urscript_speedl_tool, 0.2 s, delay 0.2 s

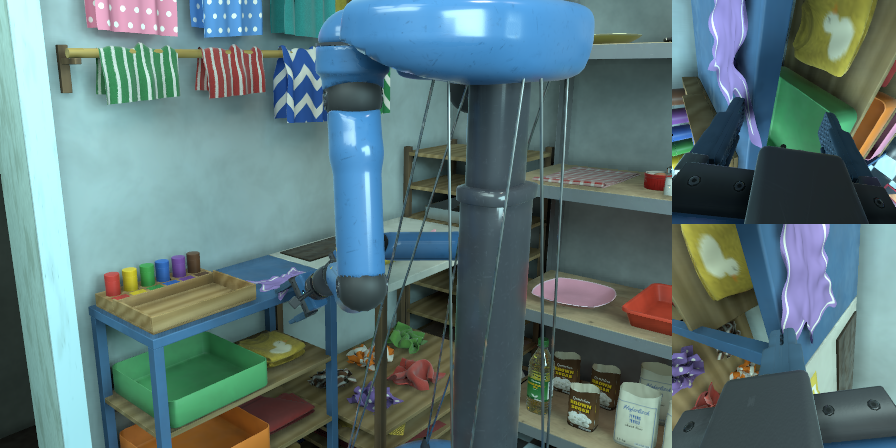R -36 584 1707, -60 58 56, -42 -82 40, 2. L -134 617 1592, -60 56 56, 42 83 -38, 78. Base. Camera 1323, 0 24 97, 100 1 0

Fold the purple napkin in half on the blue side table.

speedl(in_tool([0.000, 0.000, 0.000, 0.00, 0.00, 0.00]), a=5) # right
rq_move(251) # right
speedl(in_tool([0.000, -0.014, -0.015, 0.02, 0.00, 0.00]), a=5) # left
rq_move(82) # left
set_base([0.000, 0.000, 0.00])
